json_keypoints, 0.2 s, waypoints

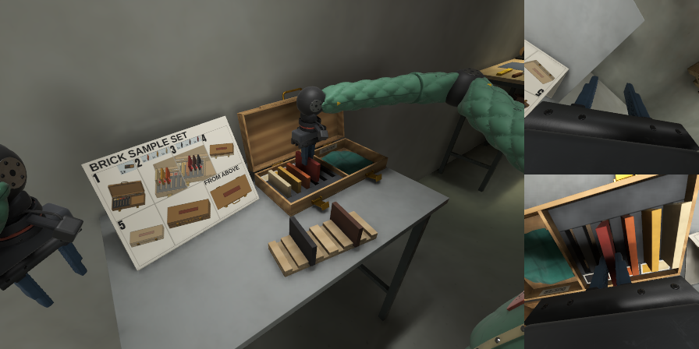R 745 -172 102, 0 0 -100, 13 99 0, 14. L 650 532 213, 0 0 -100, -46 89 0, 48. Camera 242 434 577, 65 -52 -56, -65 -76 -5
{"right": {"points": [744.7, -171.7, 222.4, 742.7, -188.3, 102.4, 747.2, -155.1, 102.4]}, "left": {"points": [650.6, 532.3, 333.4, 634.8, 562.3, 213.4, 666.1, 502.1, 213.5]}}

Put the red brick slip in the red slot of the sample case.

{"right": {"points": [745.2, -171.5, 220.1, 744.1, -181.4, 100.1, 746.8, -161.6, 100.1]}, "left": {"points": [650.9, 532.1, 333.4, 635.0, 562.1, 213.4, 666.3, 501.9, 213.4]}}
